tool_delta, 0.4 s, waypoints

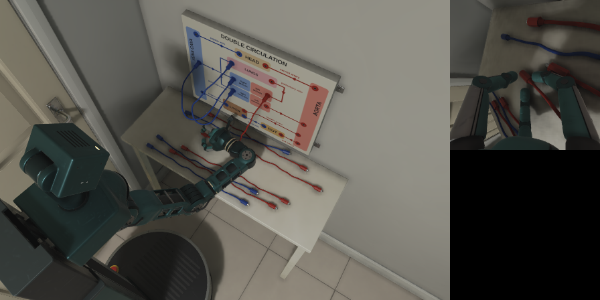R -100 1240 782, -56 61 55, 44 79 -43, 30, tips 0 -24 152, 20 11 152, -20 11 152. Base. Camera 1262, -2 87 50, 100 2 0

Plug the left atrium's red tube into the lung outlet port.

R500502503500500500496t500504500i498499501m502499501 B500500500
